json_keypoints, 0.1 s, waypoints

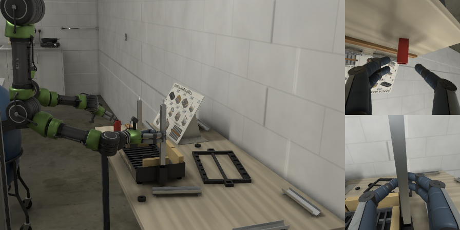R 579 -275 223, 100 -5 -1, -5 -100 0, 13, tips 0 -15 144, 12 16 146, -12 16 146. L 488 452 93, 70 35 -62, -45 89 0, 52, tips 0 35 145, 12 -34 146, -12 -34 147. Base. Camera 134 -1739 728, 31 91 -26, 95 -31 2
{"right": {"points": [459.6, -269.9, 223.6, 580.2, -258.7, 222.8, 578.7, -291.9, 222.9], "thumb": [0.0, -14.7, 143.7], "index": [11.5, 15.6, 145.8], "middle": [-11.5, 15.7, 146.0]}, "left": {"points": [403.6, 409.2, 166.8, 472.1, 483.6, 92.9, 504.2, 419.5, 92.9], "thumb": [0.0, 35.2, 145.4], "index": [11.5, -33.6, 146.2], "middle": [-11.5, -33.6, 146.8]}, "base": [0.0, 0.0, 0.000]}

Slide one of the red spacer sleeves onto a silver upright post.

{"right": {"points": [459.6, -269.8, 209.5, 579.9, -265.3, 208.8, 579.0, -285.4, 208.9], "thumb": [0.0, 12.4, 128.6], "index": [11.5, -11.3, 131.9], "middle": [-11.5, -11.2, 132.1]}, "left": {"points": [403.3, 410.0, 167.4, 471.7, 484.6, 93.5, 504.0, 420.1, 93.6], "thumb": [0.0, 35.6, 145.2], "index": [11.5, -33.7, 146.2], "middle": [-11.5, -33.7, 146.7]}, "base": [-0.3, 0.4, 0.000]}
